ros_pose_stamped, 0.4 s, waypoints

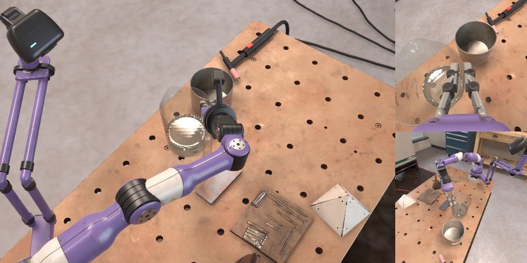R 355 395 153, -10 81 -58, 99 8 -6, 7. Camera 263 -277 1001, 6 58 -82, 99 -12 -1
pose: {position: {x: 0.3549, y: 0.3947, z: 0.1529}, orientation: {x: -0.612, y: -0.644, z: -0.291, w: 0.355}}
gripper: {position: 0.0071}

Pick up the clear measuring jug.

pose: {position: {x: 0.3343, y: 0.4003, z: 0.1312}, orientation: {x: -0.580, y: -0.668, z: -0.279, w: 0.373}}
gripper: {position: 0.0002}
